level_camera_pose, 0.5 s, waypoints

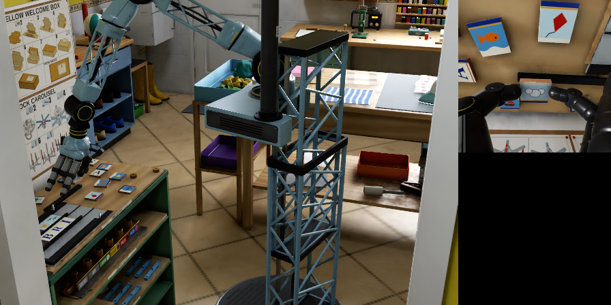R -567 918 1896, -18 98 4, -34 -2 -94, 41, tips 0 -32 159, 30 118 163, 0 32 161, -30 118 163. Base. Camera 978, 0 40 92, 100 1 0
R358730724482598504466498406041t500500500i500500500m500500500r500500500 B500500500

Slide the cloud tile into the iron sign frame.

R362730692482598504467498406026t500502499m500496499r500501499
